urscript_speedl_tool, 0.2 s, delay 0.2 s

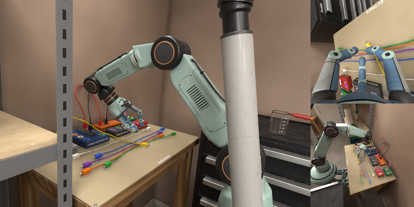R -56 269 852, 70 71 7, -71 70 -8, 23, tips 0 -20 147, 17 9 147, -17 10 147. Base. Camera 356, 1 19 98, 100 -8 0

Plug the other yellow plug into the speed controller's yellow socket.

speedl(in_tool([-0.001, 0.045, 0.063, 0.00, 0.17, 0.18]), a=5)
rq_move(214)
set_thumb([0.000, 0.000, 0.000])
set_index([0.000, 0.000, 0.000])
set_middle([0.000, 0.000, 0.000])
set_base([0.000, 0.000, 0.00])
